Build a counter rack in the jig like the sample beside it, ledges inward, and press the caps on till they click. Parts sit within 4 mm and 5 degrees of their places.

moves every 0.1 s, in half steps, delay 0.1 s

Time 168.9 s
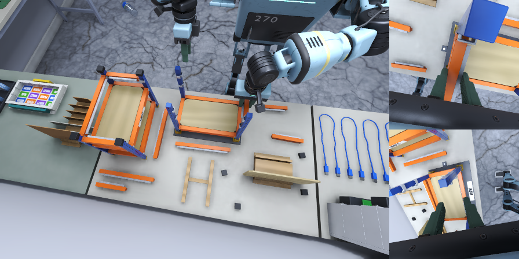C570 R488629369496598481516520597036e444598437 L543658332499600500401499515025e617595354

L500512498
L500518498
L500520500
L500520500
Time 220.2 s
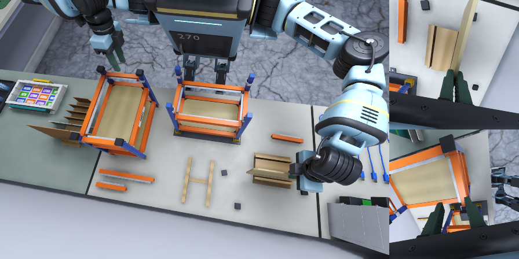C570 R427630362496598481516519597039e365590412 L579661267501600500484500401005e608600338

B478524500
B474529500
B472532500
B470534500
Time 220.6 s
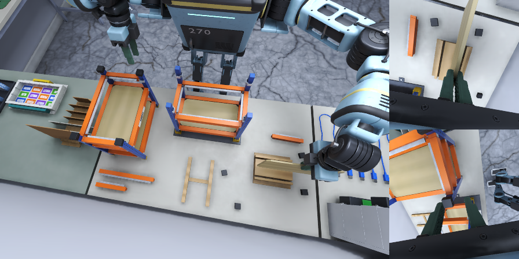C570 R441630370496598481516519597039e376590419 L592661275500600499484500401005e619600345

B469534500
B469534500
B470533500
B473530500
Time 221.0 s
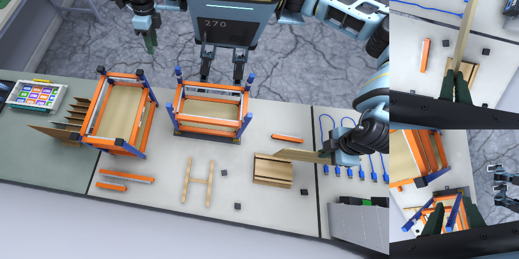C570 R458629380496598481516520597039e394590429 L609661285500600499484499401005e636600355

B478525500
B482520500
B487515500
B492508500
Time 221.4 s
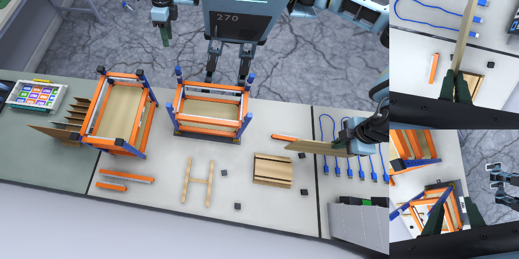C570 R470629388496598481516520597039e407590437 L621661292500600499484499401005e649600363

R498500499
hold
hold
hold
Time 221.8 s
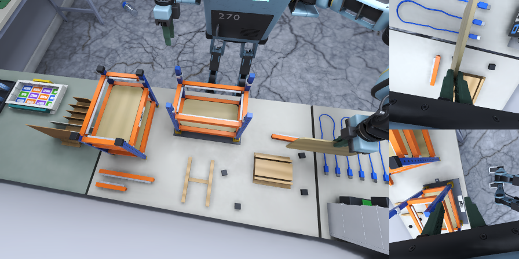C570 R471629389496598481516520597039e409590439 L622661293500600499484499401005e652600365

hold
hold
hold
hold
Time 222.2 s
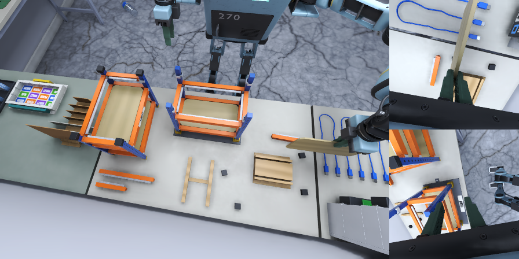C570 R471629389496598481516520597039e409590439 L622661293500600499484499401005e652600364

L478476510496522501500
L452452523490544501500
L432430532485562500500
L421422537485572498500
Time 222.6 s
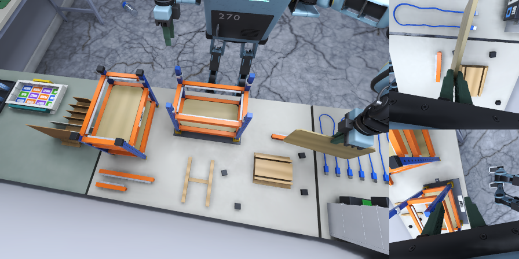C570 R471629388496598481516520597039e409590439 L616654296500600494464495407005e653598366

L415418538484576494500
L415420538482576492500
L417418538482576492500e485458506
L417416540483576490500e479454505
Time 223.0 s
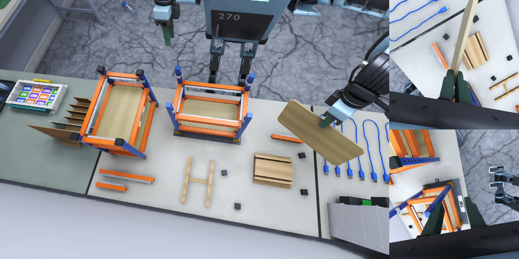C570 R471629388496598481516520597039e409590439 L598637304498598482419487443005e653591368

L415418540482574486500
L413422539481574482500
L413428539481574480500
L411436541481572480500
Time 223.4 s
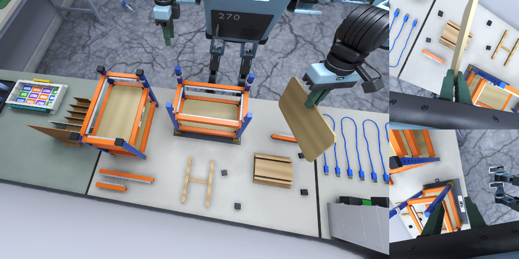C570 R471629389496598481516520597039e409590439 L579619313496595470400495498005e647581369

L408448542480570478500e450462498
L404456545479572474500e444460500
L400468546479570472500e435464498
L396476547476570471500
